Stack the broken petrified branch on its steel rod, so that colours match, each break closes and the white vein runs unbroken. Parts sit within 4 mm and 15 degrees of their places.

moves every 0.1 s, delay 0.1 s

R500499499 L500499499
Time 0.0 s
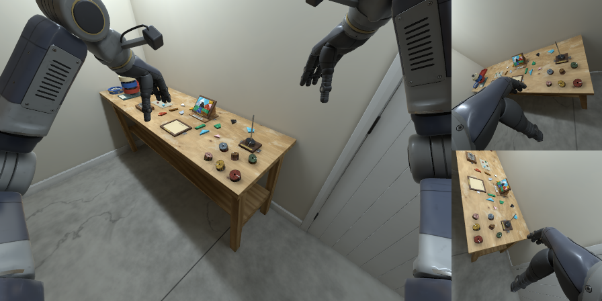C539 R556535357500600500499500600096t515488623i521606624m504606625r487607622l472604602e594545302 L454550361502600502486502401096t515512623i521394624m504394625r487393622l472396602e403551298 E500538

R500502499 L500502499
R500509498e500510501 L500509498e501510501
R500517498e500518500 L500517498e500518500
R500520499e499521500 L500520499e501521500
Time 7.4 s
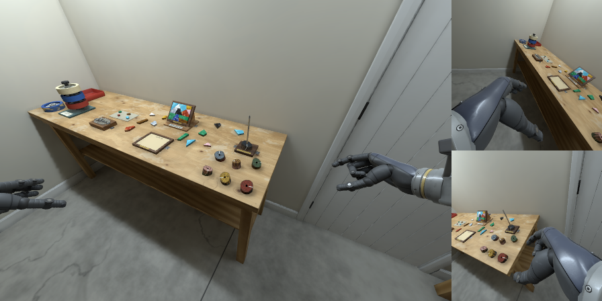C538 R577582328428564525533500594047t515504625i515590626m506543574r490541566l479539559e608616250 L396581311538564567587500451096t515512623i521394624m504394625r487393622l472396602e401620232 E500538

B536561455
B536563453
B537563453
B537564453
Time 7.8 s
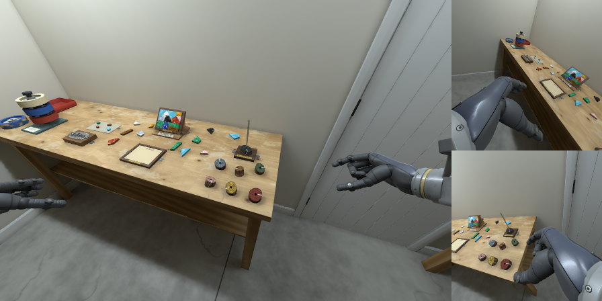C538 R577581328428564525533500594047t515504625i515590626m506543574r490541566l479539559e608616250 L397581311538564567587500451096t515512623i521394624m504394625r487393622l472396602e401620232 E500538

B538564452
B538564452
B538563452
B537563453
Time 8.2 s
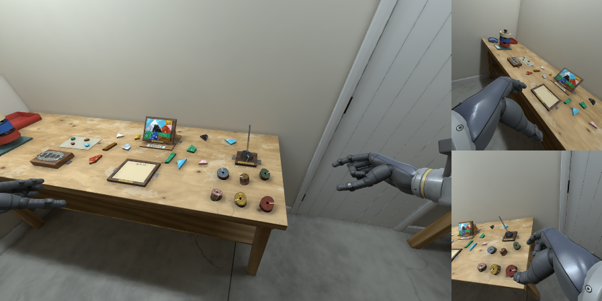C539 R577581328428564525533500594047t515504625i515590626m506543574r490541566l479539559e608616249 L397581311538564567587500451096t515512623i521394624m504394625r487393622l472396602e401620231 E500538

B536562454
B536561455
B535560456
B534558457
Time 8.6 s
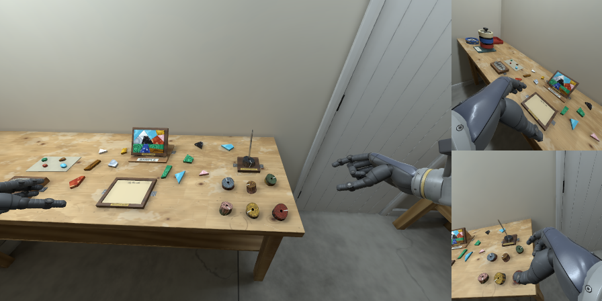C538 R577581328428564525533500594047t515504625i515590626m506543574r490541566l479539559e608616249 L397581311538564567587500451096t515512623i521394624m504394625r487393622l472396602e401620231 E500538

B532555458
B531553460
B529551462
B527548465
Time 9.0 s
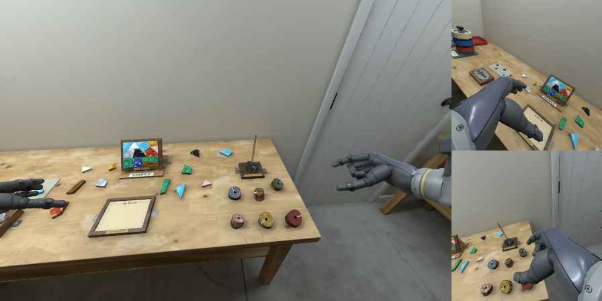C539 R577582328428564525533500594047t515504625i515590626m506543574r490541566l479539559e608616249 L397581311538564567587500451096t515512623i521394624m504394625r487393622l472396602e401620231 E500538

B525545467
B524541469
B522538472
B519534475
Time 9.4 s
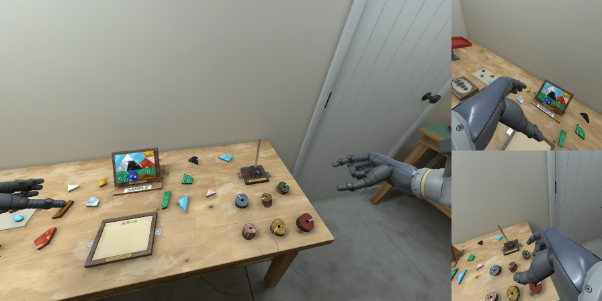C539 R577581328428564525533500594047t515504625i515590626m506543574r490541566l479539559e608616249 L397581311538564567587500451096t515512623i521394624m504394625r487393622l472396602e402620231 E500538

B517530478
B515526481
B512522484
B509518487
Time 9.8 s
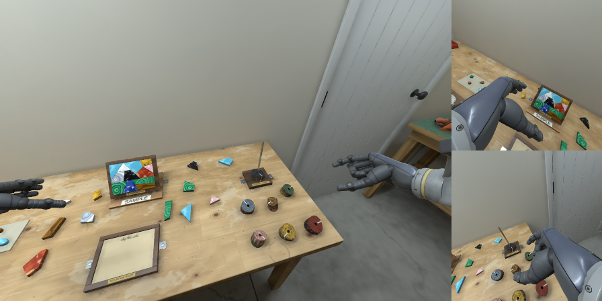C539 R577581327428564525533500594047t515504625i515590626m506543574r490541566l479539559e608616249 L397581311538564567587500451096t515512623i521394624m504394625r487393622l472396602e402620231 E500538

B507513490
B505509494
B502504497
hold
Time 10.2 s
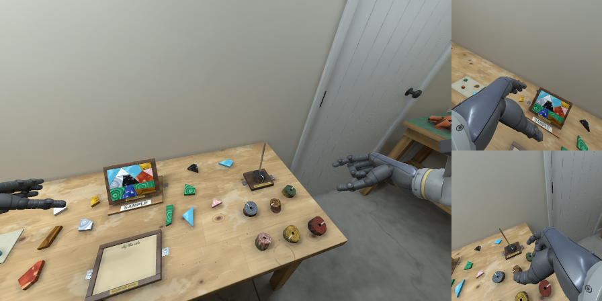C539 R577581327428564525533500594047t515504625i515590626m506543574r490541566l479539559e608616249 L397581311538564567587500451096t515512623i521394624m504394625r487393622l472396602e402620231 E500538

hold
hold
hold
hold
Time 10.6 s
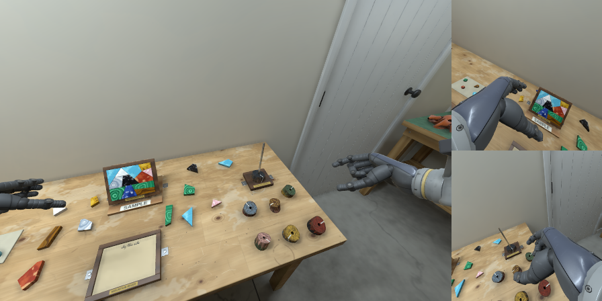C539 R577582328428564525533500594047t515504625i515590626m506543574r490541566l479539559e608616249 L396581311538564567587500451096t515512623i521394624m504394625r487393622l472396602e401620231 E500538

E496502
E477510
E449522
E426532
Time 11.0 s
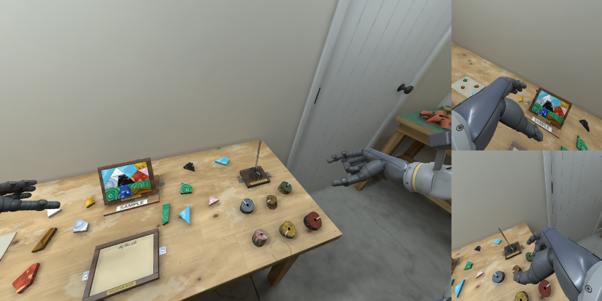C541 R569581334426564519525500597047t515504625i515590626m506543574r490541566l479539559e606616258 L390581302532564570591500458096t515512623i521394624m504394625r487393622l472396602e401619223 E495541

E422534
E442526
hold
hold
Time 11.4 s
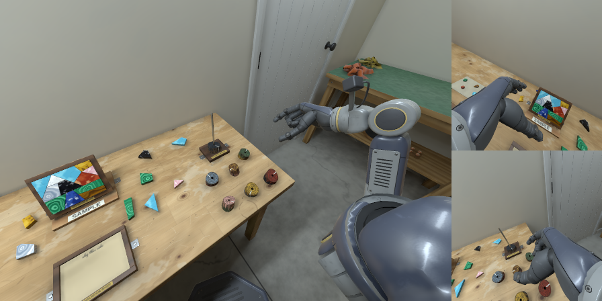C548 R538578349423564499498500600047t515504625i515590626m506543574r490541566l479539559e594613286 L375578271512564576599500484096t515512623i521394624m504394625r487393622l472396602e407617197 E480547

hold
hold
hold
hold
R505510500501498500500
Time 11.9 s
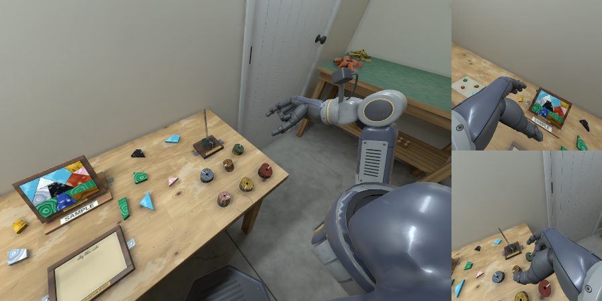C548 R537578350423564497497500600047t515504625i515590626m506543574r490541566l479539559e594613288 L374578269511564576599500486096t515512623i521394624m504394625r487393622l472396602e407617196 E479548

R509521501501496499500
R514533502502493499500
R517541503502491498500
R518545504502491498500
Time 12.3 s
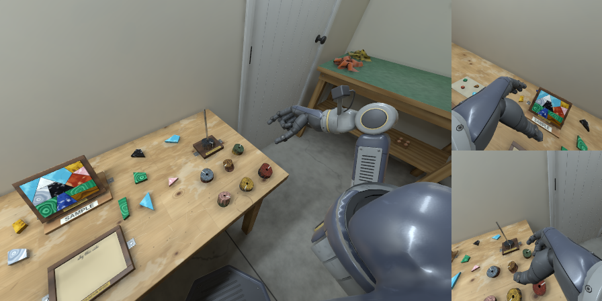C548 R542592351425565492487498599047t515504625i515590626m506543574r490541566l479539559e588621281 L374578269511564576599500486096t515512623i521394624m504394625r487393622l472396602e407617196 E479548

R519546504503491498500
R519546504503490498500e490509486
R518545504503490498500e495505490
R517541503503491498500
